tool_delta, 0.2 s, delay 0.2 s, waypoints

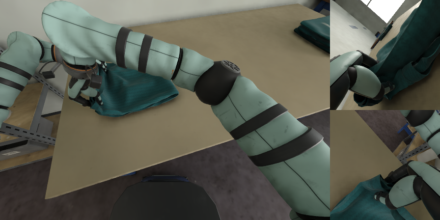R -215 299 191, 20 98 5, -94 21 -27, 2, tips 15 33 103, 18 47 105, 4 47 105. L -269 331 381, 40 90 16, -87 43 -23, 2, tips 14 -34 103, 18 -49 105, 5 -49 105. Base. Head 0 40. Camera 359, 0 87 49, 100 0 0

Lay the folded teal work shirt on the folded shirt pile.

R500500500500500500499t502530483i498476487m500488494 L500490478489499500498t503471483i498521490m500511494 B500501500
